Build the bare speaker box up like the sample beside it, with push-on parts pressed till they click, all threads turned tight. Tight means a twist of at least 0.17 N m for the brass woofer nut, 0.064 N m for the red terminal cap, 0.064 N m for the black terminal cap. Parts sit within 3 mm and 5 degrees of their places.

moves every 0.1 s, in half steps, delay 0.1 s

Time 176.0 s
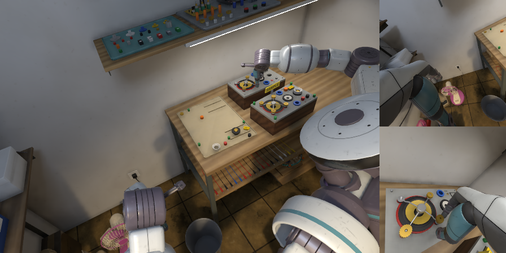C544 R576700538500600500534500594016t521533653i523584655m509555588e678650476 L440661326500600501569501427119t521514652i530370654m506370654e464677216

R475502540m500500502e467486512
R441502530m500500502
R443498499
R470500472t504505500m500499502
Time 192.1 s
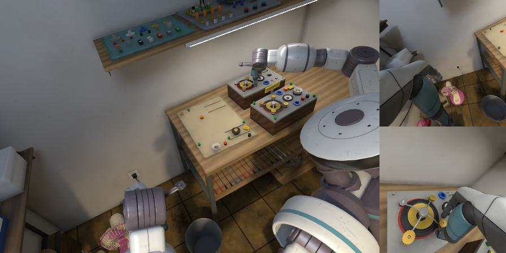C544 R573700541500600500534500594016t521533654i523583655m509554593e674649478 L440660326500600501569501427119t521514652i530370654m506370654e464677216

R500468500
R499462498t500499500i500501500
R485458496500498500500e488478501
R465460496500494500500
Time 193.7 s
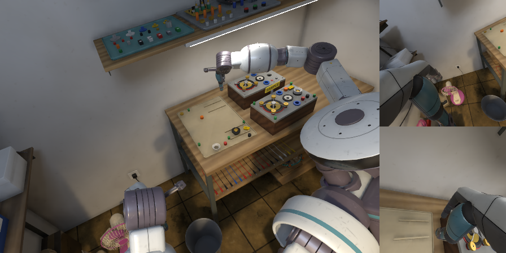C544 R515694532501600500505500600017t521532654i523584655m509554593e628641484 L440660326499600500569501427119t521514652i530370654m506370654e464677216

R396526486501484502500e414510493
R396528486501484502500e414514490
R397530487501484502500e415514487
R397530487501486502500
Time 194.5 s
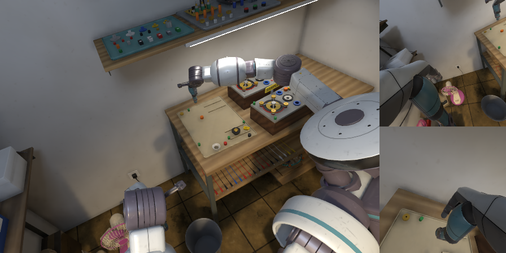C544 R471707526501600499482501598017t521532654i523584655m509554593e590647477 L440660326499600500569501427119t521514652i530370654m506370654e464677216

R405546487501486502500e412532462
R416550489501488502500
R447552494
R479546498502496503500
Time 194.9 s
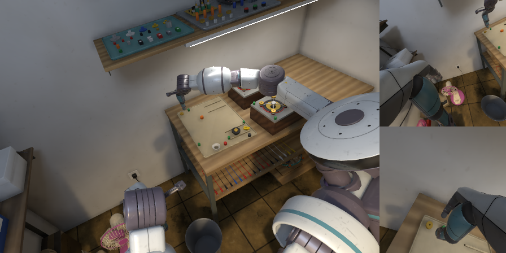C544 R451716523501600499472502596017t521532654i523584655m509554593e571654469 L440661325499600500569501427119t521514652i530370654m506370654e464677216

R500528503
R503508505501500502500
hold
R499500498
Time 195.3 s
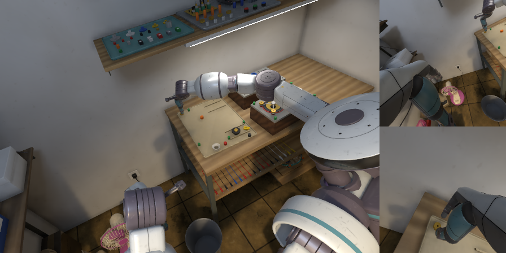C544 R449723523500600499471501596017t521532654i523584655m509554593e569658468 L440660326499600501569501427119t521514652i530370654m506370654e464677216

hold
hold
R503500500
hold
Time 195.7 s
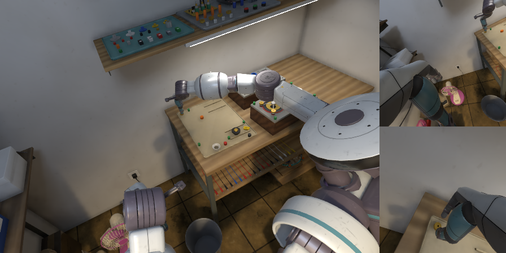C544 R448723523500600500471500596017t521532654i523584655m509554593e568658468 L440660326500600501569501427119t521514652i530370654m506370654e464677216

R502500499
hold
hold
hold
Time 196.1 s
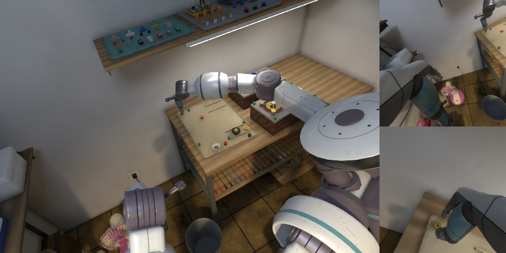C544 R449723523500600500471500596017t521532654i523584655m509554593e569658468 L440660326500600501569501427119t521514652i530370654m506370654e464677216

R501516502
R501528502
R501530502
R500516500
R501508494
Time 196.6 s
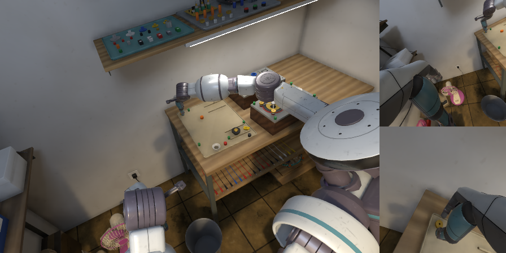C544 R449727523500600499471501596017t521532654i523584655m509554593e569660469 L440660326500600501569501427119t521514652i530370654m506370654e464677216

R503502490
R503502490i500499500
R503502490e504490502
R502502489
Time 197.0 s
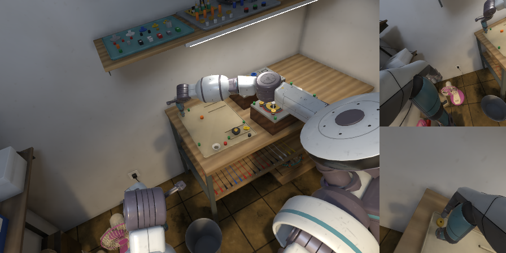C544 R449728521500600500471500596017t521532654i523584655m509554593e570660469 L440660325500600501569501427119t521514652i530370654m506370654e464677216

R503498490
R500502497
R499504506
R499510506
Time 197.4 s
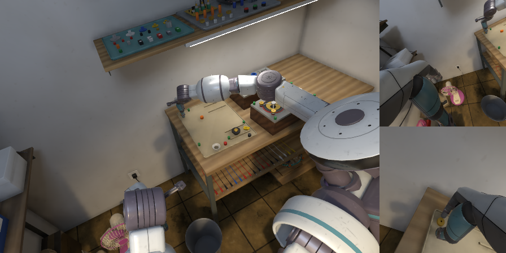C544 R450728520500600500471500596017t521532654i523584655m509554593e570659470 L440660325500600501569501427119t521514652i530370654m506370654e464677216

R500510503
hold
R500502500
Rt500503500i500499500
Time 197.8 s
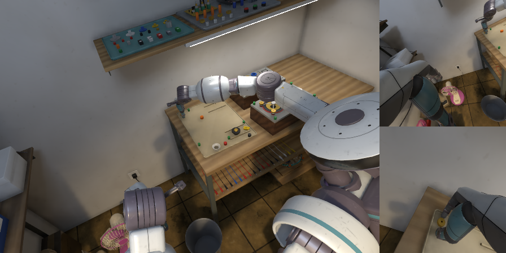C544 R450729521500600500471500596017t521532654i523584655m509554593e570660469 L440660326500600501569501427119t521514652i530370654m506370654e464677216

Rt500506500i500495500
hold
Rt500506500
Rt500505500i501495500
Rt500505500i501495500
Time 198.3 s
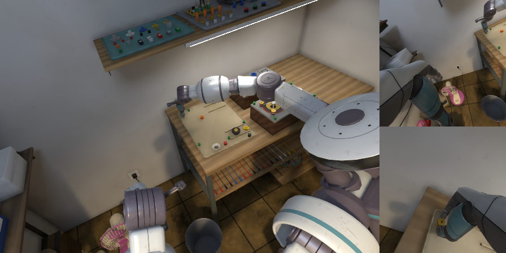C544 R450729521500600500471500596009t522538654i523580655m509554593e570660469 L440660326500600501569501427119t521514652i530370654m506370654e464677216

Rt500502499i500498499
Rt500505498i500495498m500500498
Rt501507498i501493498m500499496
R500496500t501507498
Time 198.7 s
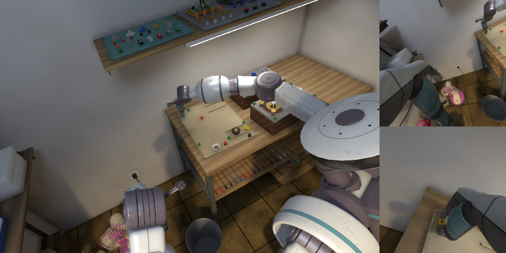C544 R450729521500600500471500596007t521540653i523579655m509554593e570660469 L440660325500600501569501427119t521514652i530370654m506370654e464677216

R500490500m500500496
R500482500m500500496
R500476500m500500496
R500470500m500500496
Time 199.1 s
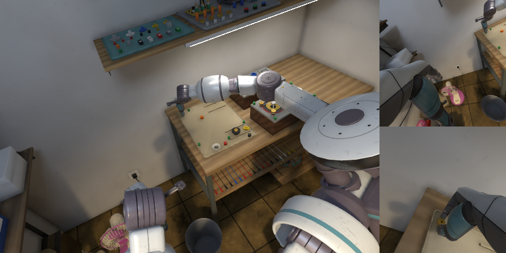C544 R450728521500600500471500596006t521540653i524579655m509554588e570660469 L440660326500600501569501427119t521514652i530370654m506370654e464677216

R500470500
R500480500m500500496
hold
R500500500m500500496
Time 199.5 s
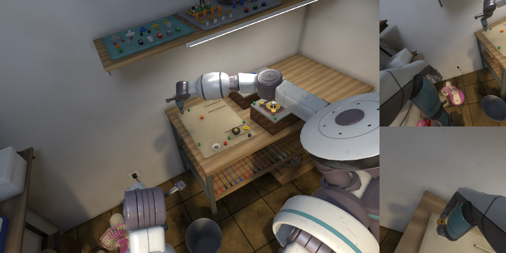C544 R450722521500600500471500596006t521540653i524579655m509554583e571657469 L440660326500600501569501427119t521514652i530370654m506370654e464677216

hold
hold
Rm500502499
hold
R499500498
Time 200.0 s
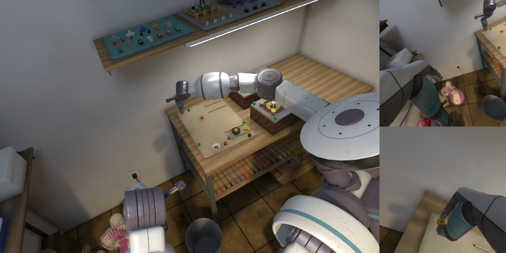C544 R450722520500600500471500596006t521540653i524579655m509555579e571657469 L440660326500600501569501427119t521514652i530370654m506370654e464677216

hold
hold
hold
R512480503500502500500
R529460509500506500500e525470511
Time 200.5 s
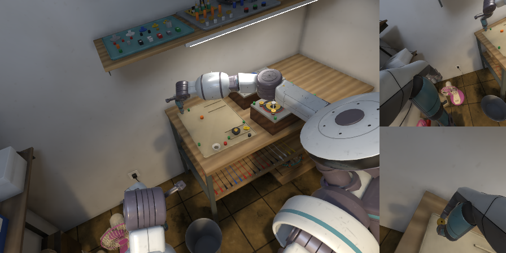C544 R449722520500600500471500596007t521540653i524579655m509556579e570657469 L440660326500600501569501427119t521514652i530370654m506370654e464677216

R554446518500510500500
R573446524500514500500
R587452529500518500500
R591458528500518500500e574470528
